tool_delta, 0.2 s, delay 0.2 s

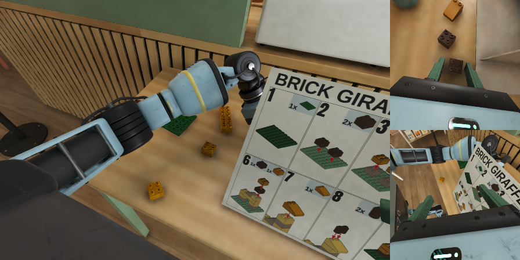R 204 161 93, -64 57 51, 63 1 78, 110. L 224 413 344, 53 77 -34, -54 0 -84, 48. Base. Camera 436, 0 76 65, 100 0 0

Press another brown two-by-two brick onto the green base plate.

L500500500500500500460 B500500500
